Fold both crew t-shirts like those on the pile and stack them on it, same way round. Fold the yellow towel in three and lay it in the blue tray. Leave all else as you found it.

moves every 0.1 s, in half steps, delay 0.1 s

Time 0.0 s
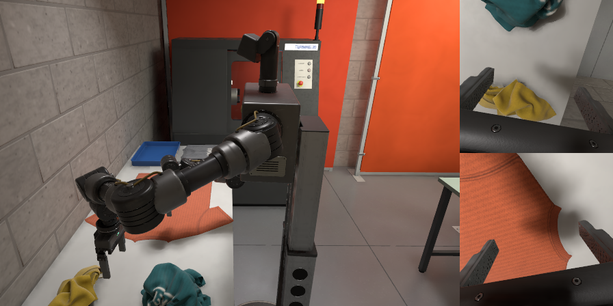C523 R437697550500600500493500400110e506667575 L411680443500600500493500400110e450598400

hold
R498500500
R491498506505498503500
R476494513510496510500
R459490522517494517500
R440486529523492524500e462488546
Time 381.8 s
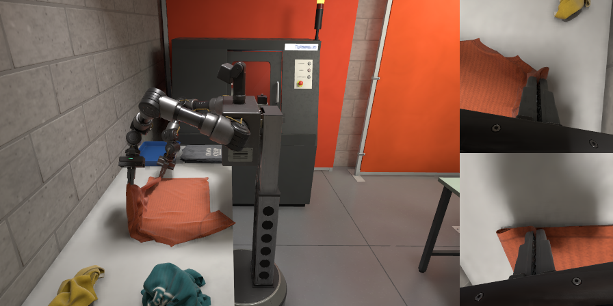C523 R391729691459591499591541506002e425626741 L387674563501581441400500498003e420579571

L527514501506498509500
L533520500508496511500
L539524501508496513500
L541526500510494512500
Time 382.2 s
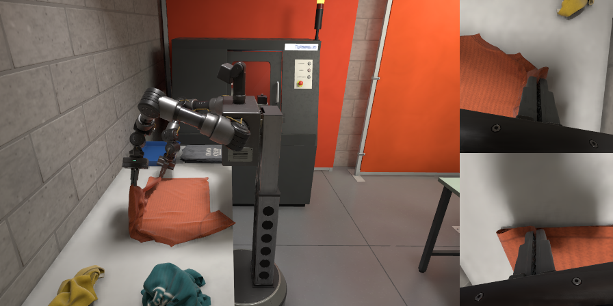C523 R391729691459591499591541506002e425626741 L391677563497583444400495496003e420579566

L541526502511494514500
L541528502511494514500
L541530500511496514500
L539530501511496514500e500506478
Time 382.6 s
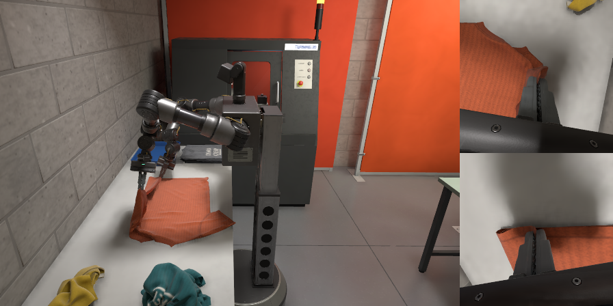C523 R391729691459591499591541506002e425626741 L399682564492586449401486492003e420579559

L539530501511494514500
L537530503511494514500
L537532503510492512500
L537532503512492512500
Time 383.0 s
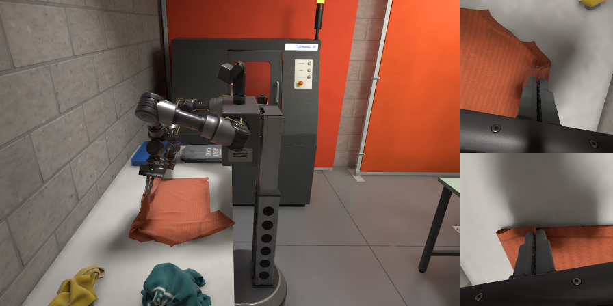C523 R391729691459591500591541506002e425626741 L406688564485588455404477487003e420581555

L537534503512492510500
L537534503512492512500
L537536503512492512500
L535534504512492512500
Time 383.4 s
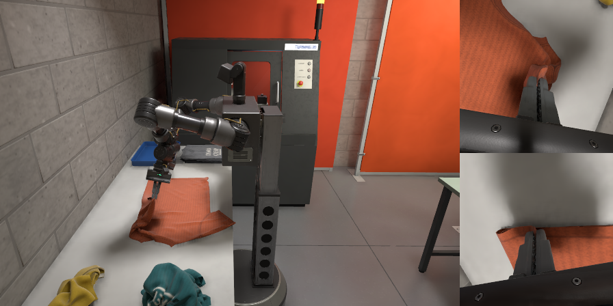C523 R391729691459591500591541506002e425626741 L413694564480590461406471481003e418586553

L535536504512492512500
L533538504512490512500
L533538502510490512500
L531538502510492510500
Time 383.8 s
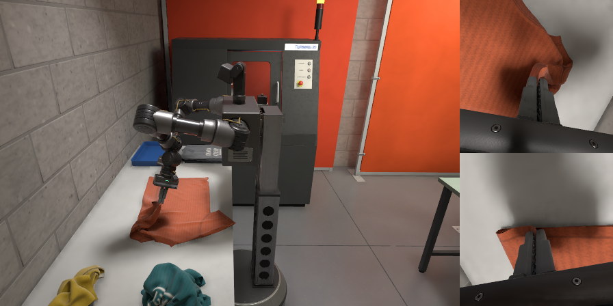C523 R391729691459591500591541506002e425626741 L420701565475591467410465473003e416593553

L531538504512492512500
L531540504512492510500e490548522
L531540502512492508500
L529540503511492504500
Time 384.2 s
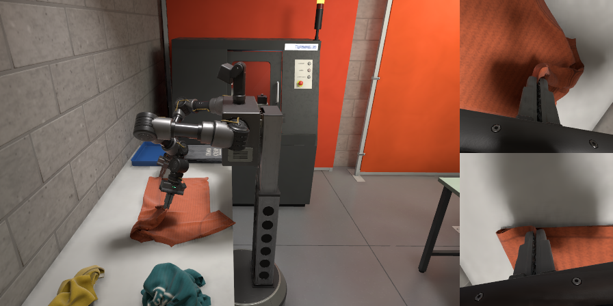C523 R391729691459591500591541506002e425626741 L426708566470591473415462465003e414602556

L529542503513492502500
L527542503513492502500
L527544503511492502500
L525544503511492502500
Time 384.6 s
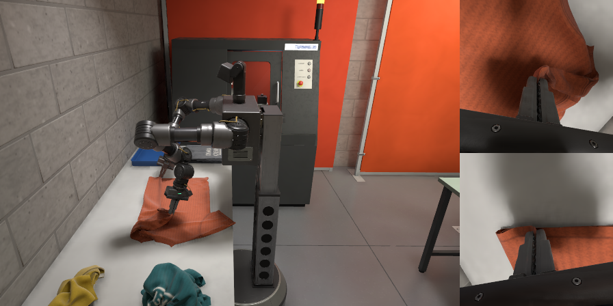C523 R391730691459591500591541506002e425626741 L431716566470593478417463458003e414612557

L525542503511492502500
L521538502511494502500
L518532501509496502500
L512526500506496501500
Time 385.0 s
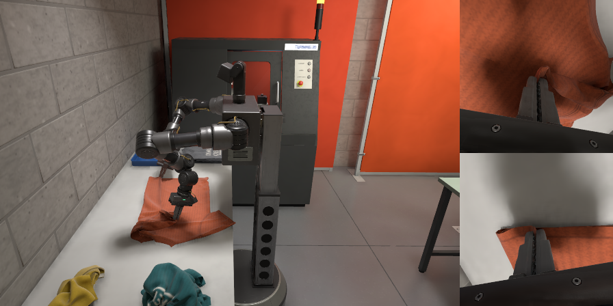C523 R391729691459591500591541506002e425626741 L436725567469594483420465451003e414622555

L508514500
hold
hold
hold
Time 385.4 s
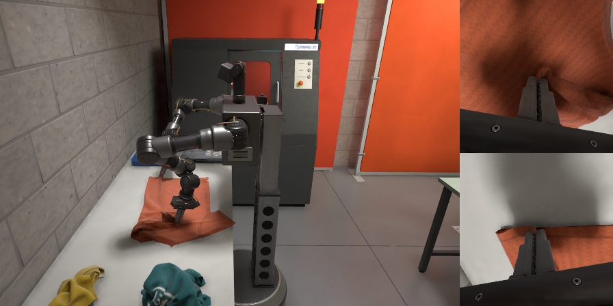C523 R391729691459591500591541506002e425626741 L438728567469594485421466449003e415626553

hold
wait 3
L503508504
L505516505
L507516503502498500500e501514506
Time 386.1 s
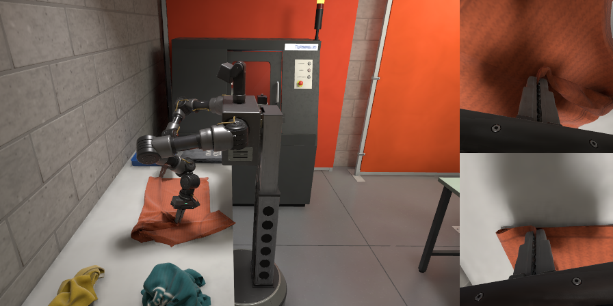C523 R391729691459591500591541506002e425626741 L438729567469594485421466449003e415628554

Le501504504
L502500500
L500498500500500500500
hold
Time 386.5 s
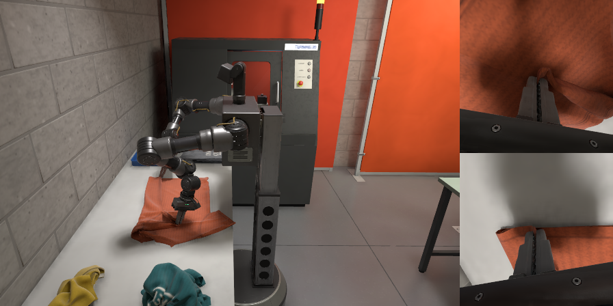C523 R391729691459591500591541506002e425626741 L438730568469594485421466448003e415628555

L500500500
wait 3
L502500502500500500524
hold
L502500502
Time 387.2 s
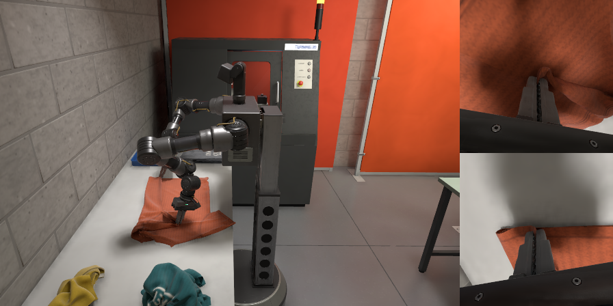C523 R391729691459591500591541506002e425626741 L439730568469594485421466448003e415628555

L502500502
hold
L502500500
hold
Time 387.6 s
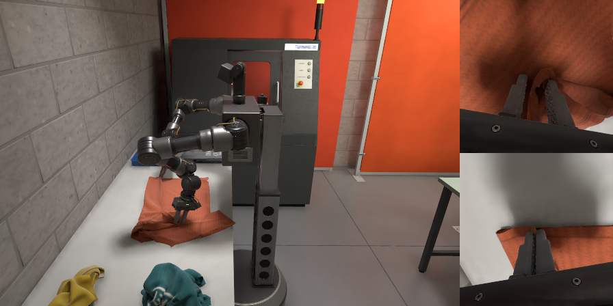C523 R391729691459591500591541506002e425626741 L439730568469594485421466448027e415628556

hold
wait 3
L514498508
L527498515500502500500
L532494518498504498500
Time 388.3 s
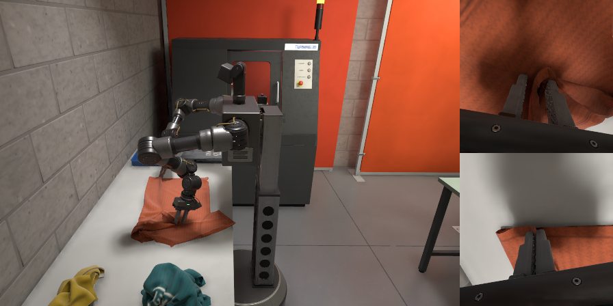C523 R391729691459591500591541506002e425626741 L440730569469594485421466448027e415629557

L525484512497508496500
L514460501496514491500
L506438489495518487500
L499432482495524485500e493410440
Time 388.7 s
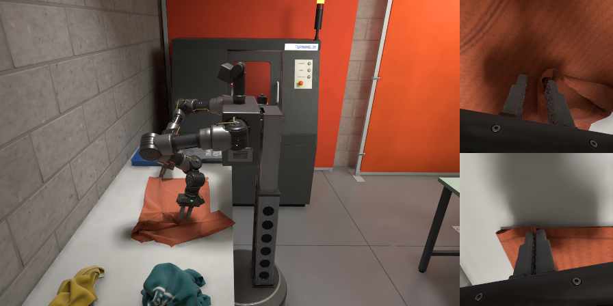C523 R391730691459591499591541506002e425626741 L445725570472595485417468454027e414628566

L492440481493528485500e498388456
L482450481493534485500e505388450
L472454481493536485500e516410410
L465462476495538485500e529448360
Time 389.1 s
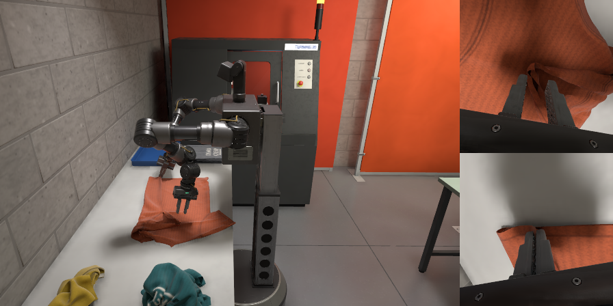C523 R391730691459591500591541506002e425626741 L442714567478597486407475473027e414609558

L454460470495538485500e540468346
L447468465493538485500e546490355
L443470466493540485500e547492383
L441474468493540485500e541486417
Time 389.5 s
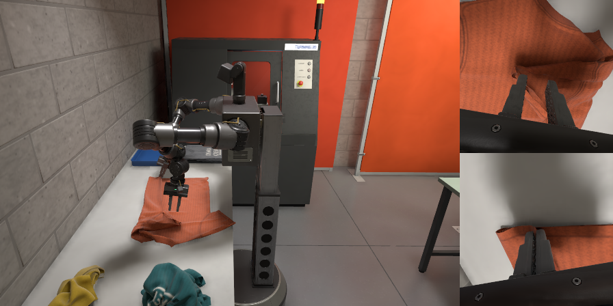C523 R391729691459591500591541506002e425626741 L434707561485598487401485498027e420601532

L443478470493538487500e532480445
L448484471493538487500e526494456
L450488471496540489500e525508459
L452492470498540490500e523510461
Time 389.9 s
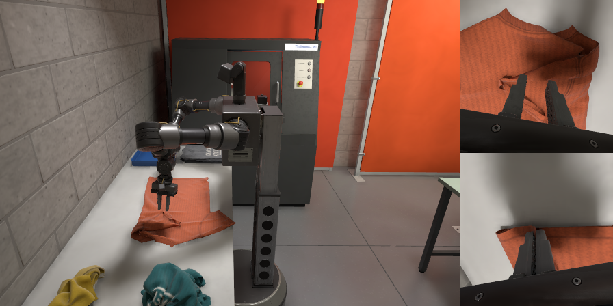C523 R391730691459591499591541506002e425626741 L423703556491598485403494523027e427599518

L452492470498540490500e520502466
L452492472500540492500e518496476
L452494472500540492500
L452494472500540492500
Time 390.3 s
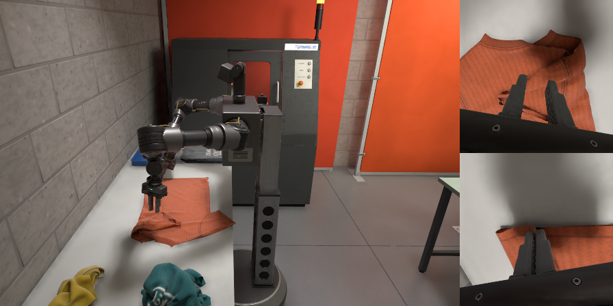C523 R391730691459591500591541506002e425626741 L414702550494599487412501548027e431599511

L452494472500540492500
L454494472500540492500
L454496474500540492500e502504498
L457496478500542490500e499516496
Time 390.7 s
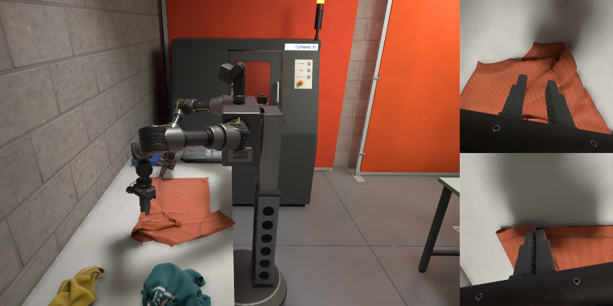C523 R391729691459591500591541506002e425626741 L405701545496599489428505569027e433599509

L459498479500542492500e496512503
L464500480501540494500e498506500
L464502484503540495500
L467504488507540497500
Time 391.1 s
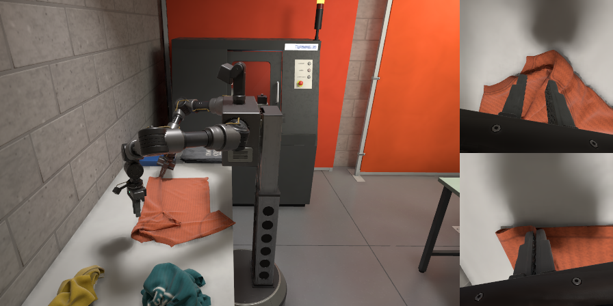C523 R391729691459591500591541506002e425626741 L397701541499599490449508586027e433600509

L470510489510540498500
L473514489510538498500
L478514492510534498500
L483512495508528499500
